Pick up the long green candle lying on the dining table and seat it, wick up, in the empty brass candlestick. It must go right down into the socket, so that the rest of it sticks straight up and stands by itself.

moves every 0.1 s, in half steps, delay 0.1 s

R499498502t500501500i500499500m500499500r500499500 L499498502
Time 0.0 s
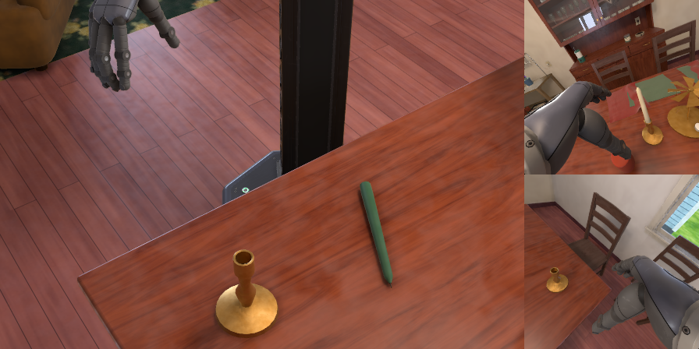C544 R452655468524596484446499416096t515488623i521606624m504606625r487607622l472604602e410654544 L652647498497592461433527570096t515512623i521394624m504394625r487393622l472396602e632673578

R506504501t500509501i500491501m500491500r500491500l500493504
R518510501501498503500t500511501i500487501m500488500r500488500l500491505
R538522502501490505500t500515501i500486501m500488500r500488500l501491504
R560536501499476509500t500513500i500488500m500488500r500488500l501490504 L501500503
R577546500497464512500t500513500i500488500m500488500r500488500l500492503e516516489
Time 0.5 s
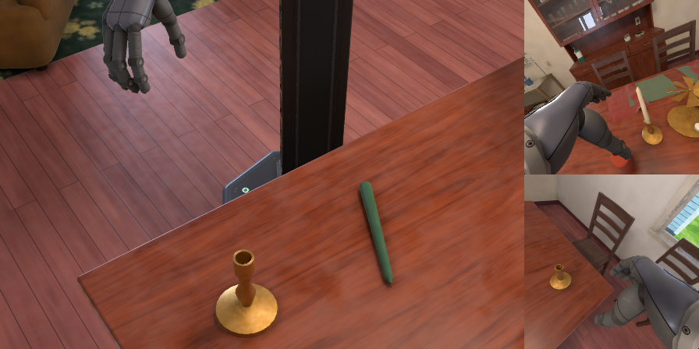C544 R460660468522597486454498411072t515504624i521589626m504592625r488592622l473594607e412656542 L652647498497592462433527570096t515512623i521394624m504394625r487393622l472396602e632673578

R583552501499458513500t500513500i500489500m500488500r500488500l500487502e514512488
R588554501497454512500t500513500i500488500m500488500r500488500l500487501
R588554501497450512500t500501500i500499500m500499500r500494500l500493500
R589556500498450511500t501509499i500495499m500498499r500494500l500496499
R586556500497450510500t500501500i500497500m500496500r500496500e522512483
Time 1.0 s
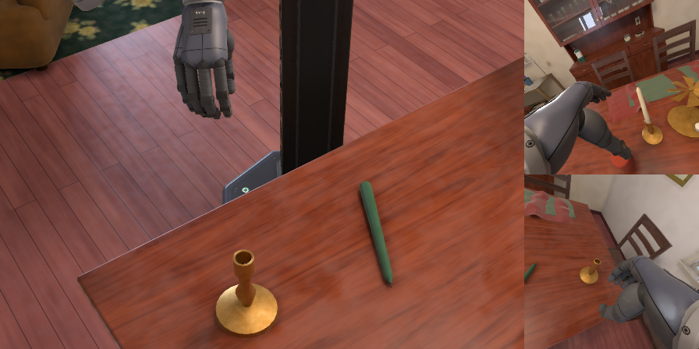C544 R481674468515599492492493401048t515516624i521578626m504580625r488578622l472579610e416660539 L652647498497592462433527570096t515512623i521394624m504394625r487393622l472396602e632673578

R586558500498448508500t500503500m500495500l500497500e520508482
R583558501498448508500t499501500m500496500e522506478
R582558500498448508500t500507499i500496499l500499500
R580558499499446506500t501520496i500490498m500496499
R577558500498446503500t500504500i500497500m500498500
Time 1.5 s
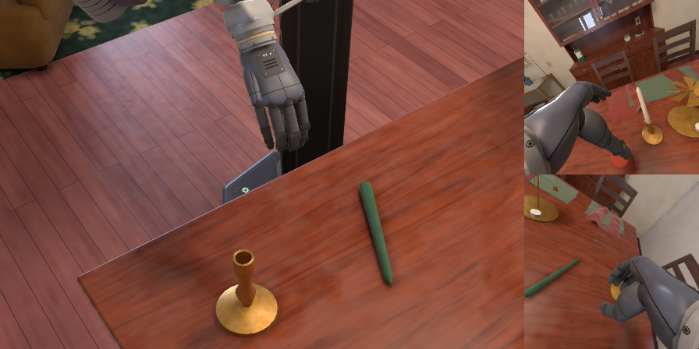C544 R505690468509600497541493409035t515523624i521572625m504575625r488574622l472576609e423662533 L652647498497592462433527570096t515512623i521394624m504394625r487393622l472396602e632673578

R572558501498446503500t500494501i500503501
R567556501498446503500e529492466
R563556500499446502500i500504500
R557556499497448501500
R552556499497446501500
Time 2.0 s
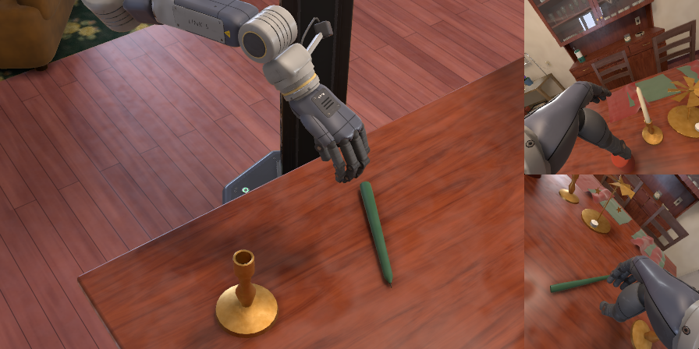C544 R524706468506600500581495441037t515521624i521573625m504573625r488574622l472576609e432661524 L652647498497592462433527570096t515512623i521394624m504394625r487393622l472396602e632673578

R547554500497446501500
R541552501497446501500
R532554501497446501500
R526554499497446501500
R520550502497456498500
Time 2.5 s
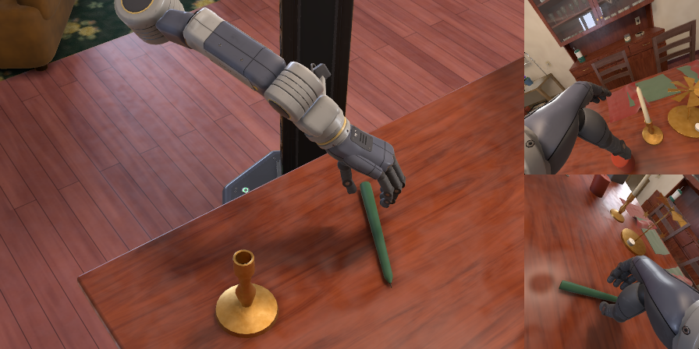C544 R536722467505600501599496488038t515521624i521573625m504573625r488574622l472576609e446663517 L652647498497592462433527570096t515512623i521394624m504394625r487393622l472396602e632673578

R512546503497470498500
R503534502498484499500e529502494
R499518502
R497506501
hold
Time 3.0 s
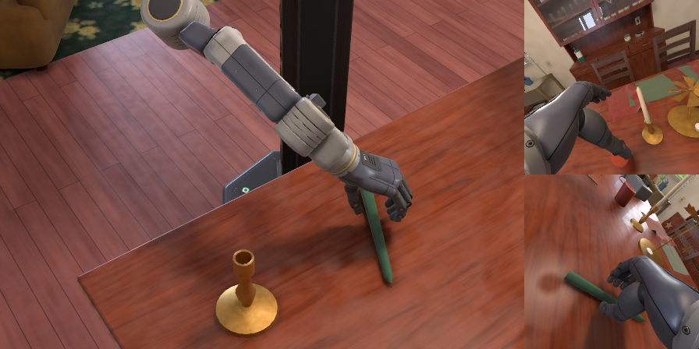C544 R539731467505600501600495508038t515521624i521573625m504573625r488574622l472576609e457665515 L652647498497592462433527570096t515512623i521394624m504394625r487393622l472396602e632673578

hold
hold
hold
R496498502
hold
R498498503
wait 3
R498500503
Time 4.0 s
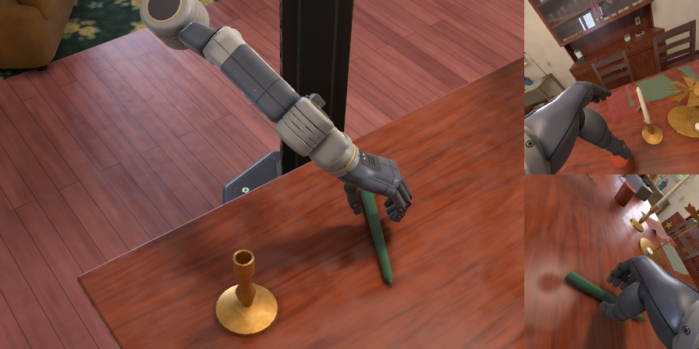C544 R538731467505600501600495508038t515521624i521573625m504573625r488574622l472576609e457665515 L652647498497592462433527570096t515512623i521394624m504394625r487393622l472396602e632673578

R498504503t500501500r500499500l500499500
R499508502t500502500r500497500l500497500
R501510503t500508499i500496500m500498500
R501510503t500502500i500499500m500499500
R499510502t500508499i500496500m500498500
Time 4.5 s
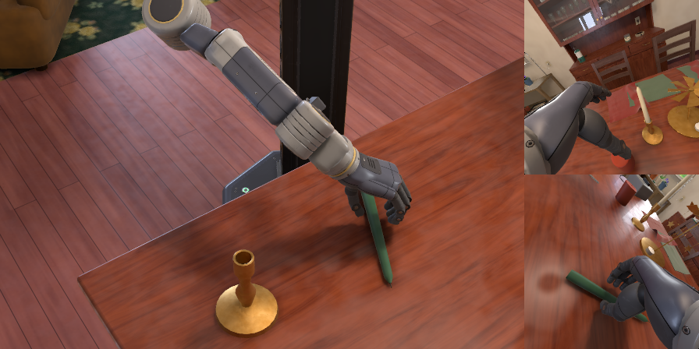C544 R539733468505600501600495508032t515525624i521571625m504572625r488571622l472573609e457666515 L652647498497592462433527570096t515512623i521394624m504394625r487393622l472396602e632673578

R499508502t500498500i500501500m500501500
R499508502t500505499i500497500m500499500
R499508502t500496501i500500501m500499500
R498508503i500499500
R498508503i500501500
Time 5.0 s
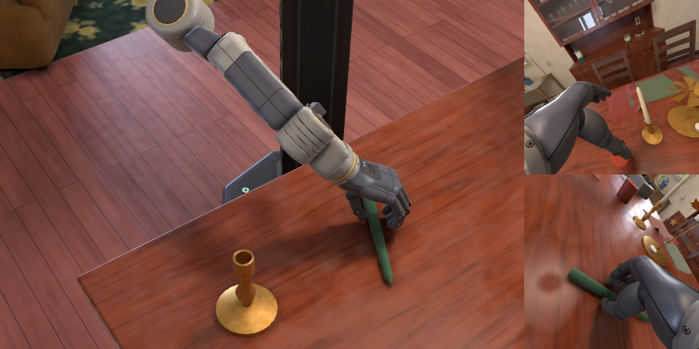C544 R539736468505600501600495508030t515525624i521570626m504571625r488571622l472573609e459667516 L652647498497592462433527570096t515512623i521394624m504394625r487393622l472396602e632673578

R497510501
R499510502
R499508502
R498512503
R498498503
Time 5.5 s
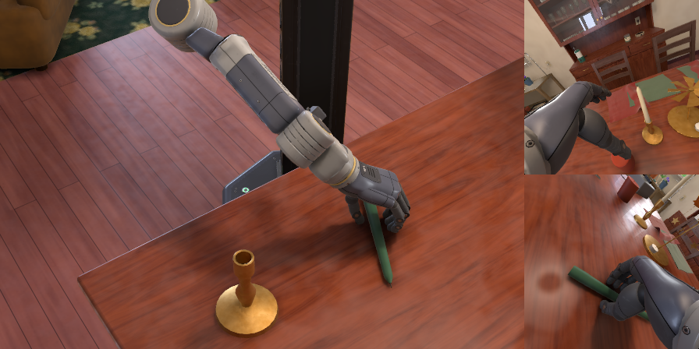C544 R539738468505600501600495508032t516523625i521570625m504571625r488571622l472573609e460668516 L652647498497592461433527570096t515512623i521394624m504394625r487393622l472396602e632673578

Rt499500500
hold
hold
hold
hold
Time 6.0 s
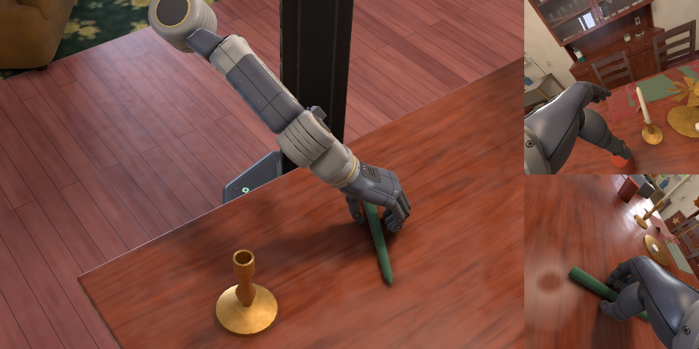C544 R539738468505600501600495508032t515523624i521570625m504571625r488571622l472573609e460668516 L652648498497592462433527570096t515512623i521394624m504394625r487393622l472396602e632673578

R497500501t500505500i500495500m500496500r500495500l500495500
hold
R499502502t500505500i500495500m500496500r500495500l500495500
Rt500505500i500494500m500496500r500495500l500495500
R498504503t500505500i500495500m500496501r500495500l500495500
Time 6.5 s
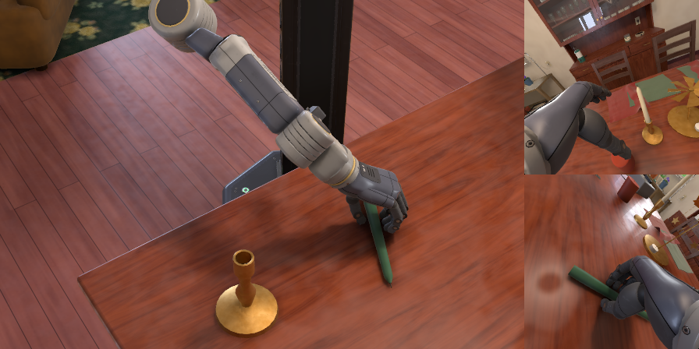C544 R539738468505600501600495508024t515526625i521565625m504567625r488566622l472568609e460668516 L652647498497592461433527570096t515512623i521394624m504394625r487393622l472396602e632673578

Rt500506500i500494500m500496501r500495500l500495500
Rt500506500i500494500m500495500r500494500l500495500
Rt500507500i500494500m500494500r500495500l500495500
Rt500503499i500499499m500494499r500494500l500495500
Ri500500499m500494500r500497500l501495500
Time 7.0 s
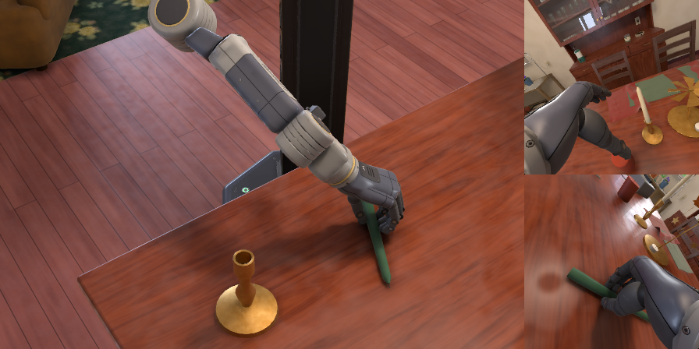C544 R539738468505600501600495508014t515529626i521558626m504559626r487558622l472559609e460668516 L652647498497592461433527570096t515512623i521394624m504394625r487393622l472396602e632673578

Rt500507498i500497499m500499499r500499499l501494500
Rt501515497i500493499m500499499r500498499
Rt501522494i499490497m500498498
R498500503t502525492i499488496m500495498l500499500
R499492502r501497499
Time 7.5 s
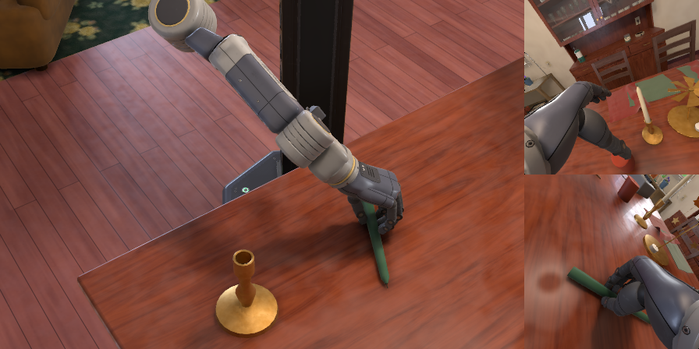C544 R538738468505600501600495508012t515531625i521558626m504558625r487557622l473553609e460668516 L652647498497592461433527570096t515512623i521394624m504394625r487393622l472396602e632673578

R497470501499500502500
R494444499496502502500i499486495r501496499
R488420493491508507500t501522493
R480404486486512512500e456450480
R471402478481516516500e455438478
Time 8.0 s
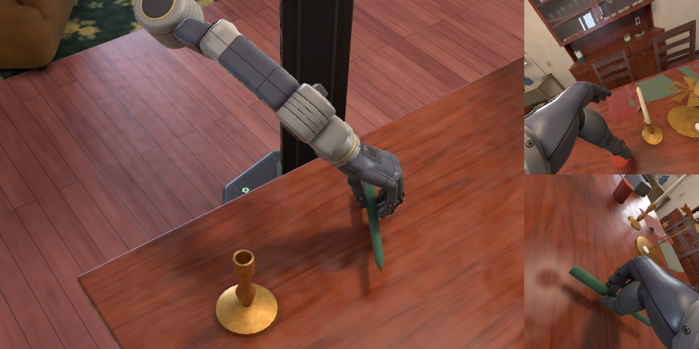C544 R537724466501600496600499504011t516532625i521558626m504558626r488556622l473553609e454665515 L652647498497592462433527570096t515512623i521394624m504394625r487393622l472396602e632673578

R463408473478520517500e458438480
R457414467477520519500
R451420461475520518500
R445426455474520517500
R440432452475520515500
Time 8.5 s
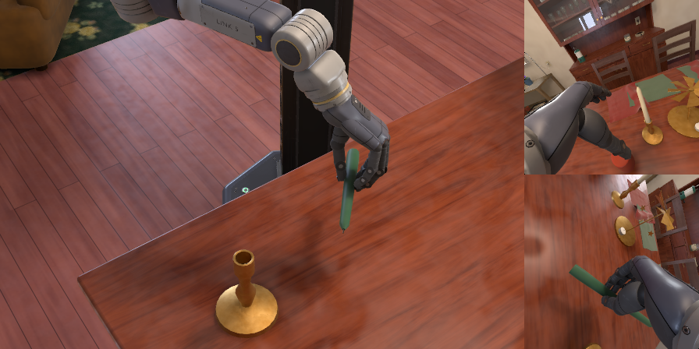C544 R523699454480594474597516482011t516532625i521558626m504558626r488556622l473553609e442646510 L652647498497592462433527570096t515512623i521394624m504394625r487393622l472396602e632673578

R438440449473520514500e480452495
R434446447472520516500
R432452443469518516500
R430458442467520515500
R428466441463520515500
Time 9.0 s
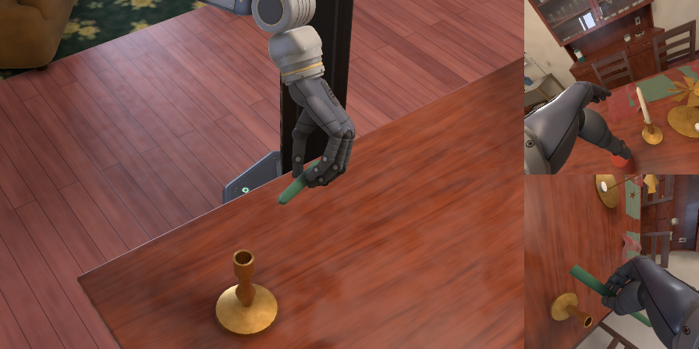C544 R505684438460580455589521459011t516532625i521558626m504558626r488556622l473553609e435636510 L652647498497592461433527570096t515512623i521394624m504394625r487393622l472396602e632673578

R427474440459520515500
R427486442454520514500e484510511
R433498448451520515500
R447512456450518514500t500521492i499485494r500497499
R459522466451514512500
